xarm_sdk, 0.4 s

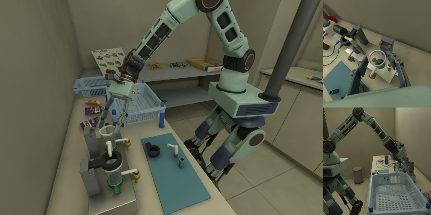R 632 181 172, 38 60 -70, 85 -53 1, 67. Base. Camera 515 655 509, -15 -86 -49, -99 16 3
arm.set_servo_cartesian([632.0, 181.0, 172.0, 179.6, -45.4, 58.2])
arm.set_gripper_position(410)
base.move(0.0, 0.0, 0.0)

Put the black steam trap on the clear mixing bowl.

arm.set_servo_cartesian([600.5, 163.5, 190.6, 179.7, -45.3, 50.7])
arm.set_gripper_position(459)
base.move(-0.1, 0.1, 0.0)
